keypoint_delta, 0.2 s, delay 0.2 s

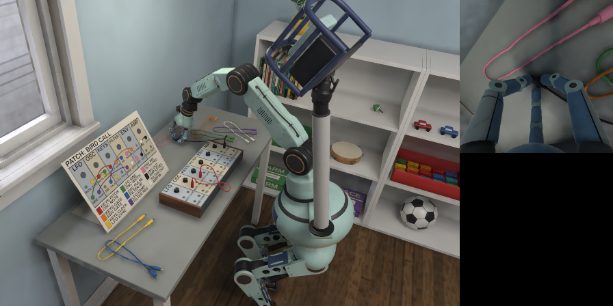R -183 1028 1547, -27 96 1, 96 27 -3, 17, tips 0 -17 146, 15 8 146, -14 8 147. Base. Camera 1787, 4 58 81, 100 -7 0

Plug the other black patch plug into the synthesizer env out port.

R498503500497499499505502499t500500500i500500500m500500499
